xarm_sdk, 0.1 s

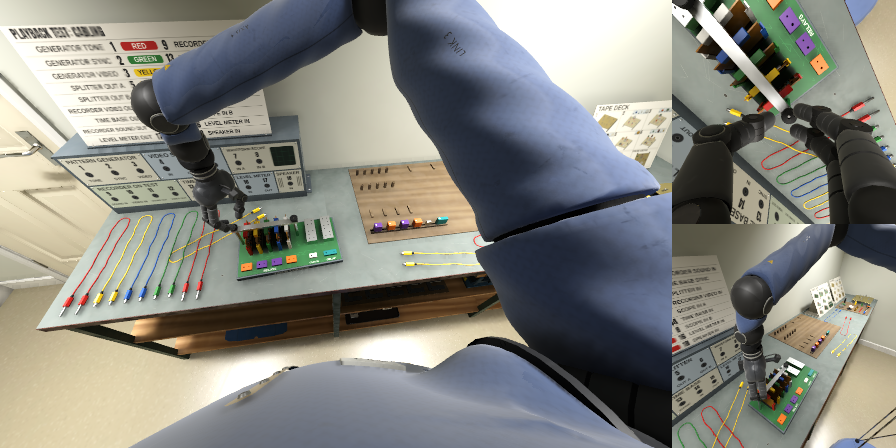R 617 261 163, 0 0 -100, -78 63 0, 20, tips 0 -23 175, 15 21 177, -15 19 177. Base. Head -7 52. Camera 132 -9 713, 61 -8 -79, -12 -99 0
arm.set_servo_cartesian([617.1, 261.0, 163.4, -179.7, -0.1, -129.0])
arm.set_gripper_position(113)
arm.move_thumb(0.0, -22.7, 175.4)
arm.move_index(15.2, 20.9, 176.6)
arm.move_middle(-15.2, 19.1, 176.8)
base.move(0.0, 0.0, 0.0)
head.move(-7.0, 51.8)

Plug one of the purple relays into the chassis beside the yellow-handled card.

arm.set_servo_cartesian([617.4, 222.7, 175.4, -179.8, -0.1, -133.5])
arm.set_gripper_position(151)
arm.move_thumb(0.0, -25.4, 175.9)
arm.move_index(15.2, 23.6, 177.4)
arm.move_middle(-15.2, 23.5, 177.4)
base.move(0.1, 0.1, 0.0)
